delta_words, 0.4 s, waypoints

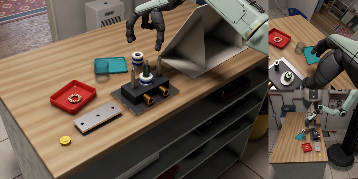R 44 457 836, -8 99 -13, -82 1 57, 83, tips 19 6 149, 31 107 150, 8 109 150, -13 49 79. Camera 628, 1 62 79, 100 -2 0

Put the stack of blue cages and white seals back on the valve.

R left 9 down 41 away 74 tipaway 4 cw 17 tipright 3 close 28t500512500i500486500m500486500r500500500
